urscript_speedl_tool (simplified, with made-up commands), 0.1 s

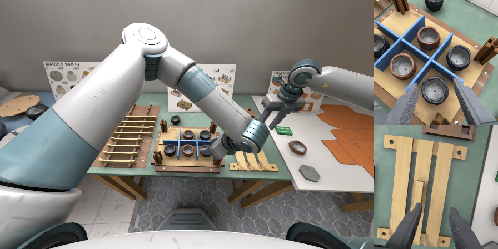R 367 449 378, 0 100 0, 100 0 -3, 50. L 96 491 298, -27 87 41, 74 -9 67, 64. Base. Head 0 49. Camera 587, 0 75 66, 100 0 0

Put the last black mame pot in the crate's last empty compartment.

right: speedl(in_tool([0.000, 0.000, 0.000, 0.00, 0.00, 0.00]), a=5)
right: rq_move(156)
left: speedl(in_tool([0.203, 0.020, 0.064, -0.04, -0.41, 0.40]), a=5)
left: rq_move(88)
set_base([0.000, 0.000, 0.00])
set_head([0.00, 0.00])
